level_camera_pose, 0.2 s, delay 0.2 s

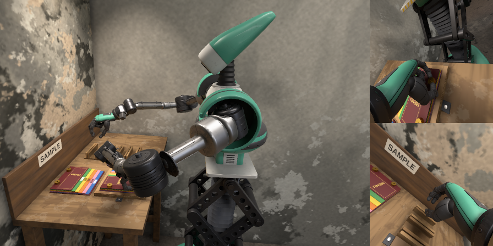R -414 501 1108, -33 94 -5, -93 -34 -13, 21, tips 15 29 125, 24 65 125, 6 65 125, -10 40 66, -21 39 60. L -177 612 832, -1 100 1, -77 -1 -63, 6, tips 19 -32 106, 20 -61 108, 7 -44 63, -10 -41 56, -22 -42 51. Base. Camera 1500, 2 35 94, 100 -6 0
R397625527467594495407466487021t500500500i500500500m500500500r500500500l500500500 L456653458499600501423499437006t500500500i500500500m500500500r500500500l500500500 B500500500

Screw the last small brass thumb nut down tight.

R397625527467594495407466487022 L456653458499600500401499517000t500485492i501515492r499498499l500501500
